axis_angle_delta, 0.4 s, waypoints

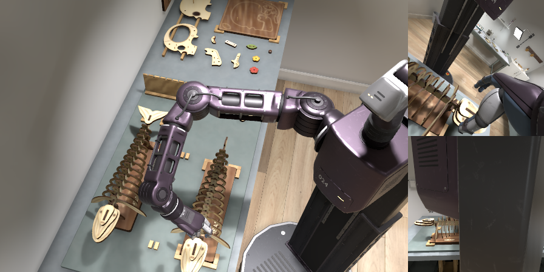R 443 -169 221, 0 0 -100, -60 80 0, 72, tips 13 -3 104, 20 82 105, 6 81 105, -9 34 55, -18 33 50. Base. Camera 669 213 1289, -33 -48 -81, -83 56 0

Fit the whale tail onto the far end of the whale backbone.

position: 0.0 0.0 0.0; rotation: 0.52 -0.78 -0.34 0.1; gripper: 7.3; thumb: 0.0 0.0 0.0; index: 0.0 0.0 0.0; middle: 0.0 0.0 0.0; ring: 0.0 0.0 0.0; little: 0.0 0.0 0.0
base: -2.7 -0.5 -10.5
